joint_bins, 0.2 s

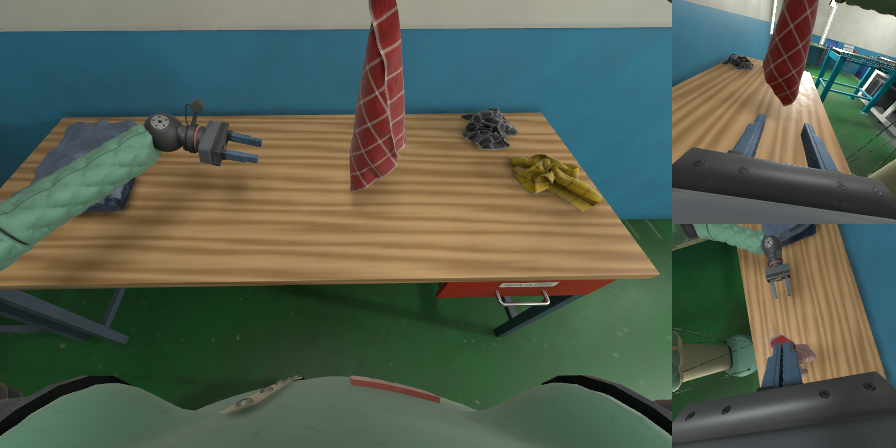R joints 93 41 -65 107 112 -87 -20, 706 -60 1371, -1 50 -87, 100 1 0, 2. L joints 37 58 -47 107 134 -54 -76, 705 207 1012, 1 -97 -26, -100 -1 0, 51. Torso joints 746. Base. Head 0 54. Camera 136 2 1494, 58 0 -82, 0 -100 0

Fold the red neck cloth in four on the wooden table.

128 128 128 128 128 128 128 0 128 128 128 128 128 128 128 117 128 128 128 128 128 128
